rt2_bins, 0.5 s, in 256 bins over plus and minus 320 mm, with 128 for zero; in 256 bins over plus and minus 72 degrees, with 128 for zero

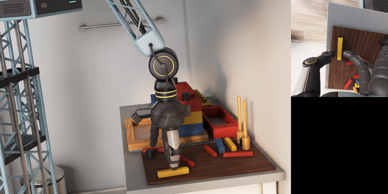R 667 -286 59, 0 0 -100, -49 87 1, 23, tips 0 -24 176, 30 123 159, 0 22 179, -30 125 157. Base. Camera 1042 -1423 537, -35 91 -24, 94 33 -9

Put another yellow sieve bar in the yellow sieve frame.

0 128 128 124 128 128 128 217 128 128 128 128 128 128 128 128 128 128 128 128 128 128 128
